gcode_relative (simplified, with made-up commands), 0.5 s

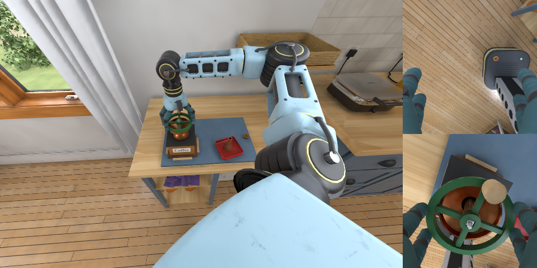R 462 -288 972, 0 0 -100, -31 -95 0, 100, tips 18 -57 131, 19 59 131, -19 59 131, -19 -57 131. L 328 374 1045, 0 0 -100, 0 -100 0, 112, tips 19 66 131, 19 -66 131, -19 -66 131, -19 66 131. Base. Head -46 50. Camera 106 -55 1378, 45 -46 -76, -72 -70 0

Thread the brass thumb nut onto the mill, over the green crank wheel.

T1 G91 G1 X-0.2 Y0.2 Z27.1 A0.0 B0.1 C-0.2 S111.7
T1 M100 (thumb) 0.2 -8.5 -0.2
T1 M100 (index) 0.0 7.0 -0.3
T1 M100 (middle) 0.0 7.5 -0.3
T1 M100 (ring) 0.0 -9.8 -0.3
